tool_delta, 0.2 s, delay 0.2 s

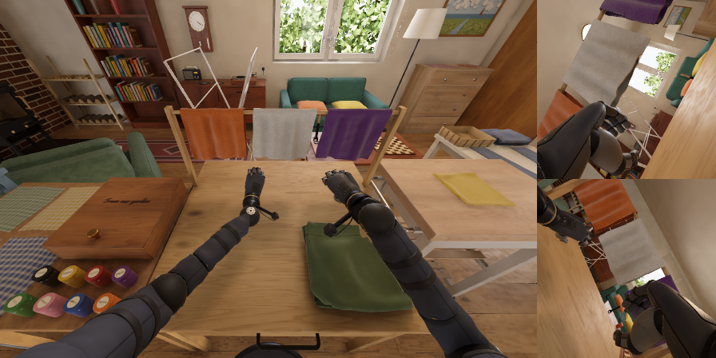R 221 438 442, 19 75 64, -46 -50 73, 40, tips 15 20 124, 21 74 125, 4 74 126, -12 75 122, -28 77 109. L -59 539 608, -23 49 84, -36 76 -54, 39, tips 15 -20 124, 21 -74 125, 4 -74 125, -12 -75 122, -27 -77 110. Base. Head 0 41. Camera 1437, 0 66 75, 100 0 0

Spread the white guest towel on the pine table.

R499526516494472488499t500500500i500500500m500500500r500500500l500500500 L496498486500483526501t500500500i500500500m500500500r500500500l500500500 B500500500
